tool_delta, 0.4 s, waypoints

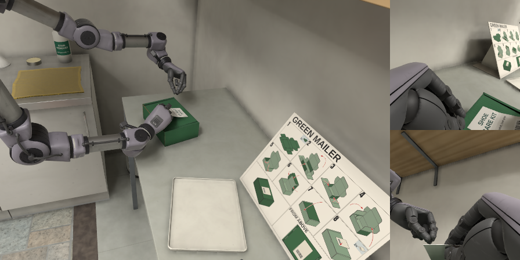R -86 604 962, 20 33 92, 58 -80 16, 0, tips 15 40 123, 21 50 125, 5 52 125, -12 43 55, -28 40 51. L -42 585 1087, 3 70 -71, -99 12 9, 0, tips 15 -41 124, 21 -51 125, 5 -49 125, -12 -41 60, -27 -38 55. Base. Camera 722, 4 59 81, 100 -7 0

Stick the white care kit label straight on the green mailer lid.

R497491501503499502501t502510497i499491496m500498499r500499500l500499501 L498495506500499500500t501496499i500502499m500500499r500500500l500500500 B500500500
